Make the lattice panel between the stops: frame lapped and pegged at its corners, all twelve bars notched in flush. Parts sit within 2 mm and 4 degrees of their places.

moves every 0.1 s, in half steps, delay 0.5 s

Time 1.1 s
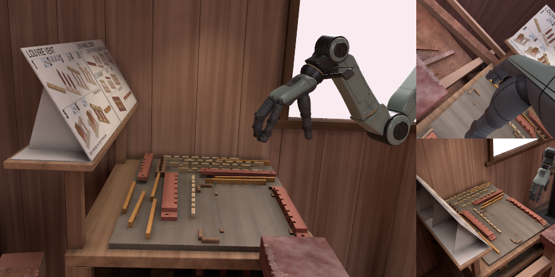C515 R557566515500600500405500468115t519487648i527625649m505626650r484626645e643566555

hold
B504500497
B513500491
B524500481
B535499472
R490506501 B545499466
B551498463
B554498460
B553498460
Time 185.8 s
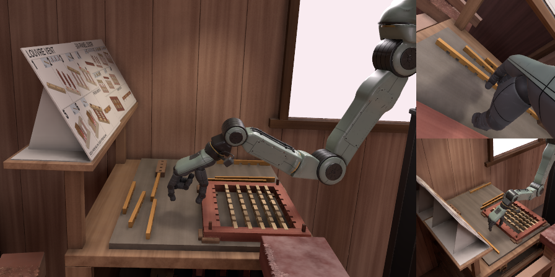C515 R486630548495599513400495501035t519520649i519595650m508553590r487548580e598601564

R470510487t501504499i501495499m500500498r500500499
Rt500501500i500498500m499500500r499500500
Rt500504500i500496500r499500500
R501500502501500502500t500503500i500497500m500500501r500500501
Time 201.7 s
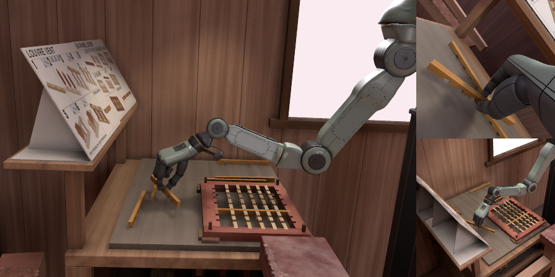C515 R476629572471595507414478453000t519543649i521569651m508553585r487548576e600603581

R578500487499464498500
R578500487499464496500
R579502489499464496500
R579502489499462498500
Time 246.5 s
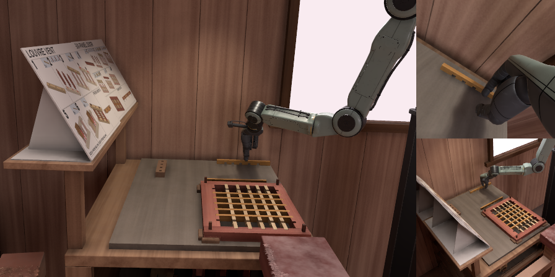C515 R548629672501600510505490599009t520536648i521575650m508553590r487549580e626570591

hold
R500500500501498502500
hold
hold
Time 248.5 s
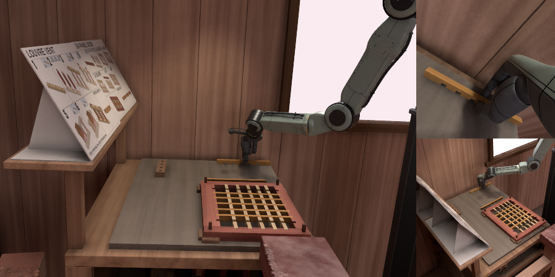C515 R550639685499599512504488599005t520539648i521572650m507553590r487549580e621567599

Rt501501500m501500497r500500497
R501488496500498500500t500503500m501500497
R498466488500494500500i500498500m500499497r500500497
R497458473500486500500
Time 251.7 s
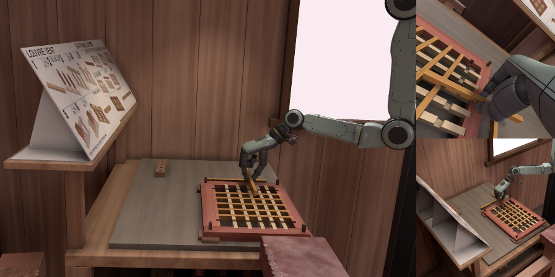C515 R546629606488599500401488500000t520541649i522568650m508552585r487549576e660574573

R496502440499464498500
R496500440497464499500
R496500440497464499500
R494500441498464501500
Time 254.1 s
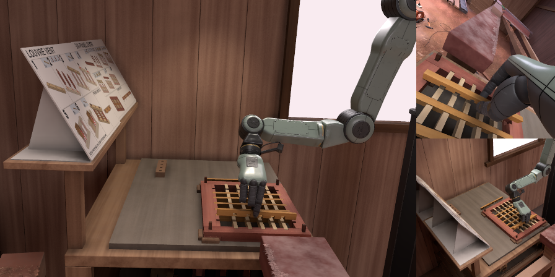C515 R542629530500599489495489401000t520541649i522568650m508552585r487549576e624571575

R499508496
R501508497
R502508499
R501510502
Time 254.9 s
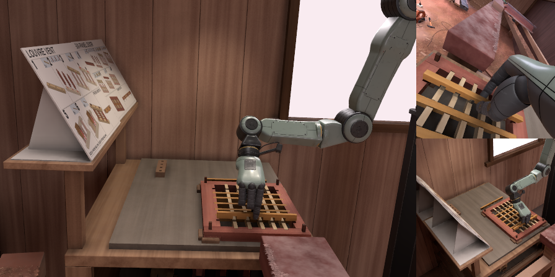C515 R543631530504600492493493401000t520541649i522568650m508552585r487549576e623570574

hold
R498500501503500497500
R497502499504500492500
R497506499
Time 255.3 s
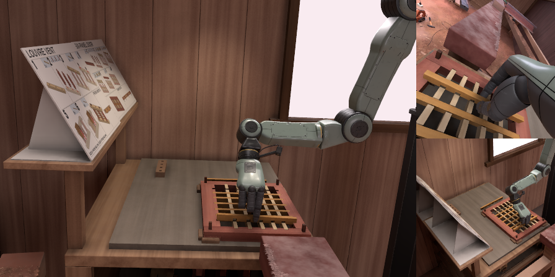C515 R543633530504600492493493401000t520541648i522568650m508552585r487549576e622570574

R500510500
R500512500
R500514500
R500514500
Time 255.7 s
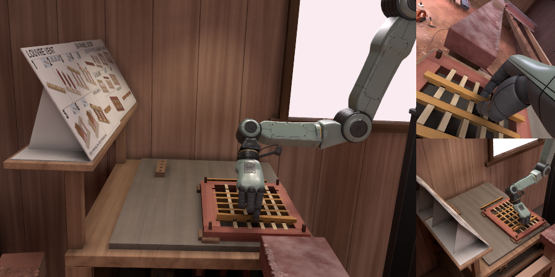C515 R543633530506600494493494400000t520541648i522568650m508552585r487549576e622570574

R500512500i500498500
Rt500501500i500499500
Rt500499500i500500499
Ri500501500
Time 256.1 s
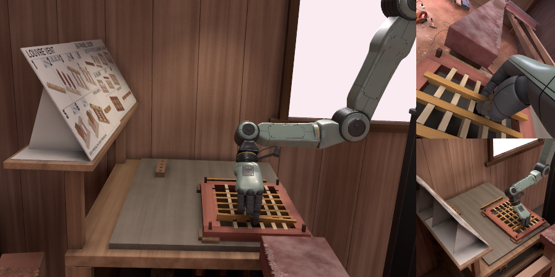C515 R542635530507600494493494400000t520541648i522568650m508552585r487549576e620569574

Rt500499500i500501500
Rt500499500i500501500
Rt500497500i500503500
Rt500498500
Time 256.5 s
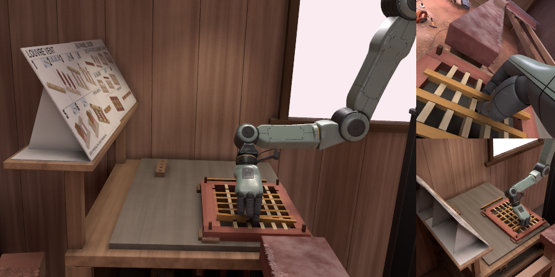C515 R542637530507600494493494400000t520540649i522568650m508552585r487549576e620569574

Rt501500500
Rt500501500m500500501
Ri499501500r500500501
R501500502i499502500m500500502r500500502
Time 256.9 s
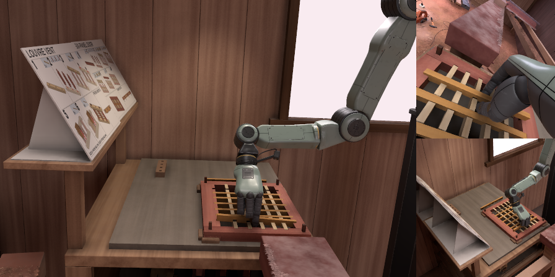C515 R542637530507600494493494400003t520539649i522570650m508552585r487549576e620569574

R501494504m500500503r500500503
R501470504
R501450508t500499500i500501500r500500502
R498462543t500498500i500502500m500501501
R494484580498498501500
R493496600m500500501
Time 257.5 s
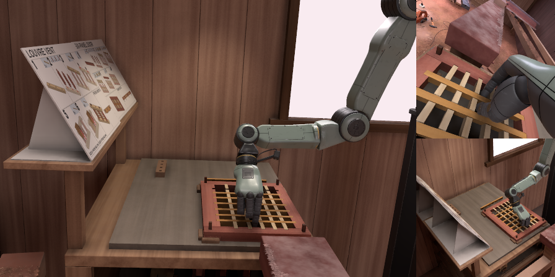C515 R543637530507600494493494400005t520539649i521573650m508552587r487549577e620569574

R494500604499498503500t500499500i499501500
R495500601
R495500599501498502500
R495500601498498501500
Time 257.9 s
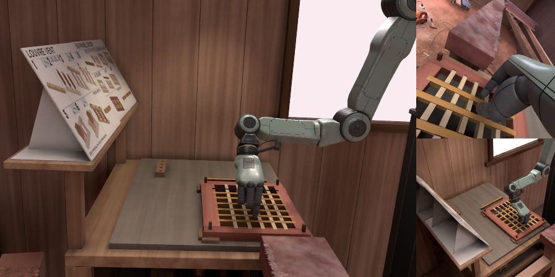C515 R542629534507600494493495400006t520538649i521574650m508552589r487549579e621570575

R495502601
R493500602501500502500
R494500604501498502500
R495500601501498502500
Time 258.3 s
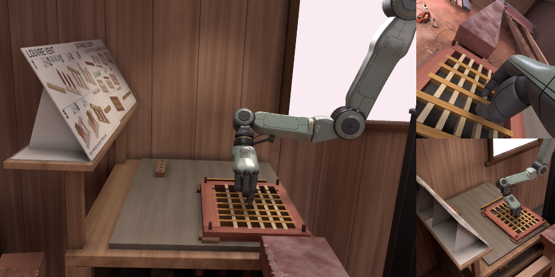C515 R541629557505600492494492400008t520537649i521576650m508552590r487549579e620569581

R495500601501498502500
R493500602501498502500
R493500602
R495504599499500503500
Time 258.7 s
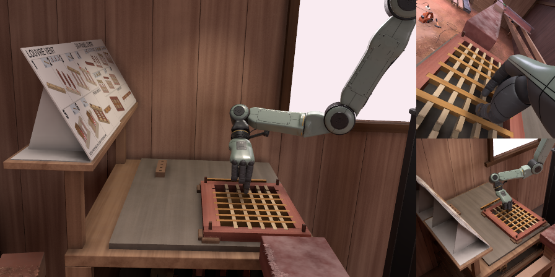C515 R539629579504599490495491401009t520537649i521576650m508552590r487549579e615567589

R496510591
R496516567
R497520541
R500514517
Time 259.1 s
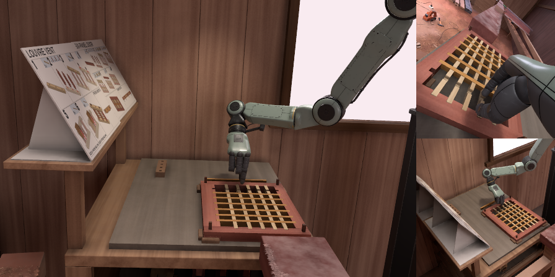C515 R538629604502599489497489401009t520537649i521576650m508552590r487549579e606560603

hold
R500498500
hold
R500502500
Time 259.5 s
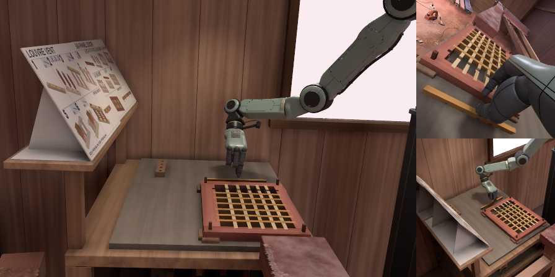C515 R537632622501599488497488401009t520537649i521576650m508552590r487549579e599552614

R498516501
R498526501
R499526498
R500522500
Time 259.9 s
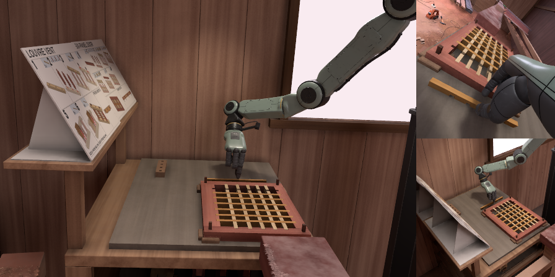C515 R537632623501599489497489401009t520537649i521576650m508552590r487549579e599552614

R500512500
R500504500
hold
Rt500502500i500497500
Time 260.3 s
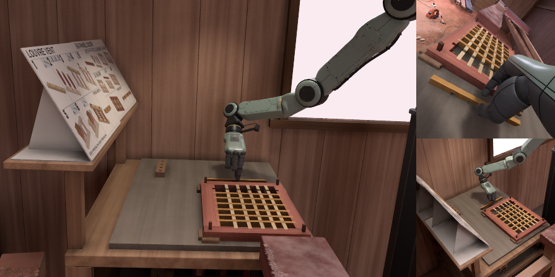C515 R536636623501599488497489401009t520537649i521576650m508552590r487549579e596549616

Rt500505500i501494500
Ri501494500
Rt500504500i501494500
Rt500504500i501494500
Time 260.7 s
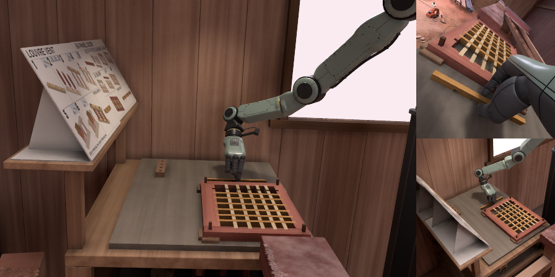C515 R536639623501599489497489401009t520537649i521576650m508552590r487549579e595548616

Rt500504500i500499500
Rt500502499i500496498m500500499
Rm500500497r500500498
R500496500r500500497
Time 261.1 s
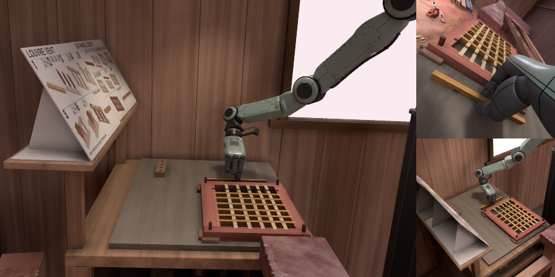C515 R536639623501599489497489401002t520541649i522570651m508552590r487549579e595548616

R500476500m500500497
R501458497498504501500
R502460493498516501500
R503474490500528500500
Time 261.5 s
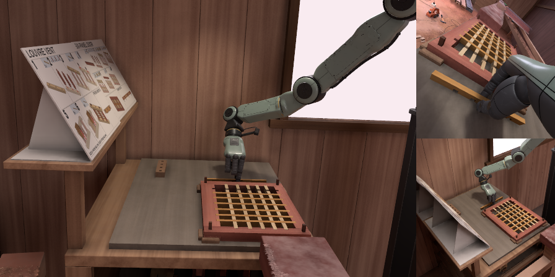C515 R536639623501599489497489401000t520542649i522569650m508552589r487549579e595548616

R504486488500534500500
R504492486500536500500
R502494487500536500500
R502496487500536500500i500498500m500500499r499500499
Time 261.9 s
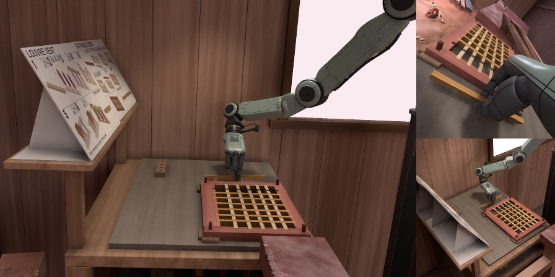C515 R536634623500599488496488401000t519541648i522568650m508552586r487549577e598551614

R502496487498536501500
R504496488498536501500
R504498488501536502500
R502498487501534502500
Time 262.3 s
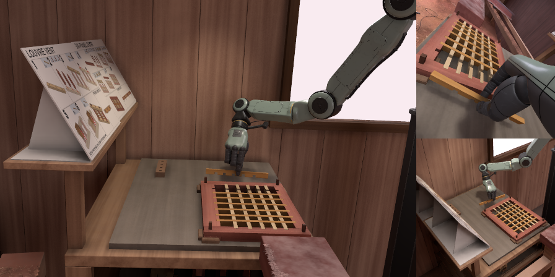C515 R537630621498599489472489405000t519541648i522568650m508552586r487549577e610560608

R501498485500534500500
R502498487500536500500
R502500489500536500500
R504500488500536500500
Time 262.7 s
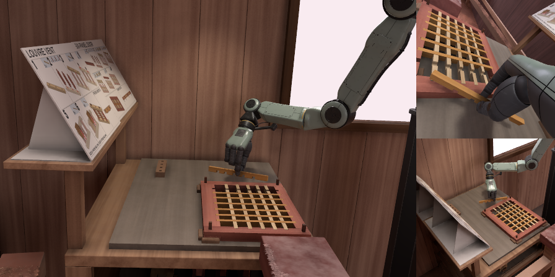C515 R537629618495599490443488418000t519541648i522568651m508552585r486549576e623568599

R504498486501536502500
R501498485501534502500
R502500487500534500500
R502500487500536500500
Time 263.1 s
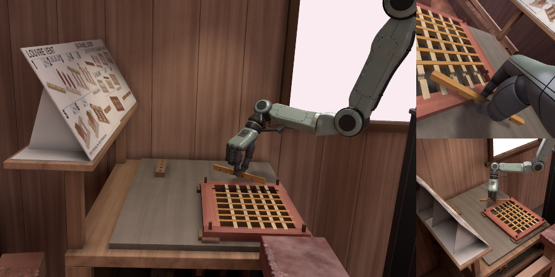C515 R537628615492599492423489437000t519541648i522568651m508552585r486549576e632572591

R502500487501536502500
R502500489503536501500
R502500487502536499500
R502498487500536500500
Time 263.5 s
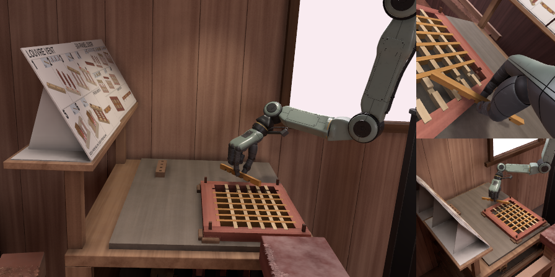C515 R538628613490599494410488457000t519541648i522568651m508552585r486549576e639573585

R502500487500536500500
R502502487500534500500
R502500487501534502500
R502500487501536502500
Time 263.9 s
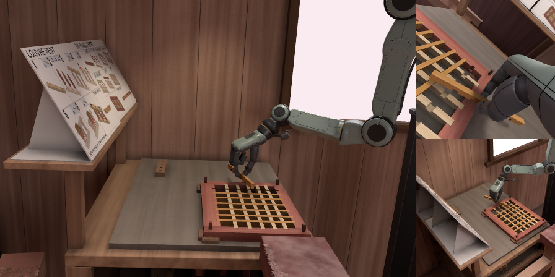C515 R538628610489599498401489487000t519541648i522568651m508552585r486549576e650574578

R500498487500536500500
R502500487500536500500
R502500487500536500500
R502500487500536500500
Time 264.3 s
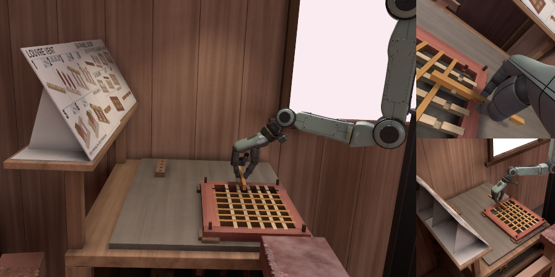C515 R539628607489599501402489514000t519541648i522568651m508552585r486549576e656574575

R500500487500536500500
R500500487500536500500
R500500487500536500500
R500502487500536500500
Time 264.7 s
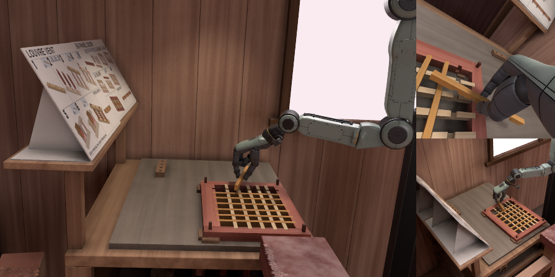C515 R539628604489599504409488541000t519541648i522568651m508552585r486549576e659574576

R500500487499536498500
R502500487499536498500
R500500487500536500500
R500500487500536500500
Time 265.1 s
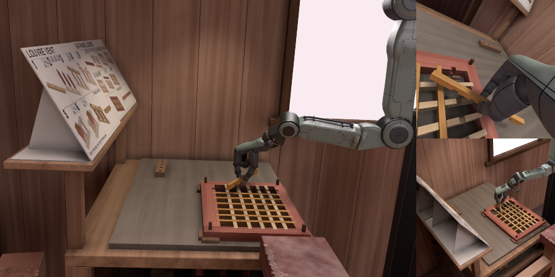C515 R539628602490599507424488564000t519541648i522568651m508552585r486549576e656574577

R500500487499536498500
R500502487499536498500
R500500487499536498500
R500500489499536498500
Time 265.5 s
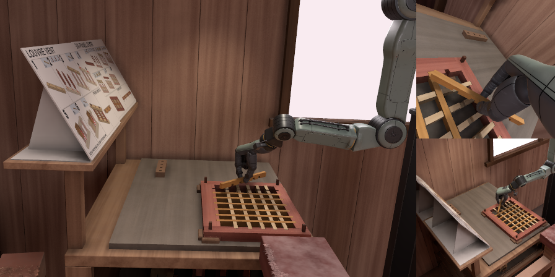C515 R540628599492599509442488581000t519541648i522568651m508552585r486549576e651574577

R500500487500534500500
R502502487500534500500
R500502489499530498500
R500502494499522498500
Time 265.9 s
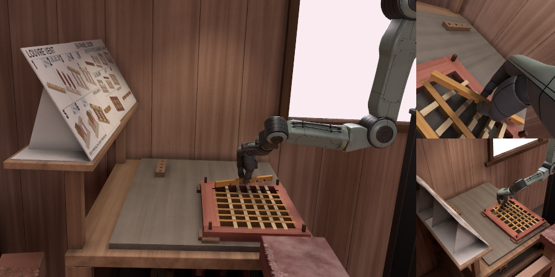C515 R540628596495599511470488595000t519541648i522568651m508552585r486549576e640574575

R501502496499512498500
hold
R500498500
R500498500500500500500
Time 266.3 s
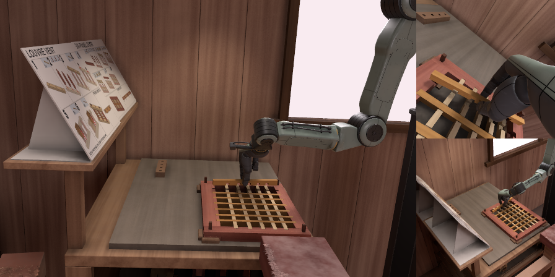C515 R540628593498599512497488599000t519541648i522568651m508552585r486549576e630572573

hold
R499504503497502497500
R498506505490504495500
R498508505490502495500
